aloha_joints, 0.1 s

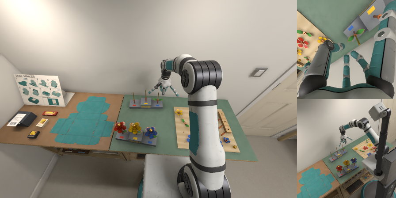R joints -10 39 84 0 57 15, 668 112 228, 0 0 -100, 100 -8 1, 25, tips 0 -21 146, 109 -35 132, 12 17 146, -12 17 147, -112 -36 129. Torso joints 802. Base. Camera 20 193 894, 64 4 -76, 7 -100 0
[-0.181, 0.686, 1.459, -0.002, 0.990, 0.260, 0.16, 0.000, -0.021, 0.146, 0.109, -0.035, 0.132, 0.012, 0.017, 0.146, -0.012, 0.017, 0.147, -0.112, -0.036, 0.129, 0.802, 0.000, 0.000, 0.000]

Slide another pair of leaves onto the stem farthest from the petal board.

[-0.132, 0.646, 1.593, -0.002, 0.906, 0.369, 0.16, 0.000, -0.021, 0.146, 0.112, -0.036, 0.130, 0.012, 0.017, 0.146, -0.012, 0.017, 0.147, -0.112, -0.036, 0.129, 0.802, 0.000, 0.000, 0.000]
